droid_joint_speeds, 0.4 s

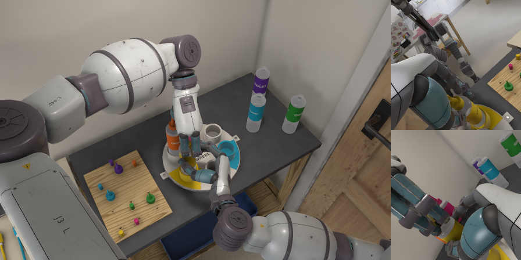R joints 44 18 -67 114 -46 -72 154, 631 149 936, 73 66 -20, 67 -74 0, 39, tips 22 30 153, 34 88 154, 9 89 154. L joints 116 35 -108 88 125 -96 -125, 641 156 991, 0 0 -100, 99 10 0, 34, tips 21 -31 153, 34 -85 154, 9 -85 154. Torso joints 494. Base. Camera 129 215 1757, 58 -10 -81, -18 -98 -1

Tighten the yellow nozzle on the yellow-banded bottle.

[0.00, 0.00, 0.00, 0.00, 0.00, 0.00, 0.00, 0.80, 0.000, 0.000, 0.000, 0.000, 0.000, 0.000, 0.000, 0.000, 0.000, 0.00, 0.22, 0.00, 0.09, 0.21, 0.48, 0.75, 0.71, 0.000, 0.000, 0.000, 0.000, 0.000, 0.000, 0.000, 0.000, 0.000, 0.001, 0.000, 0.000, 0.000]
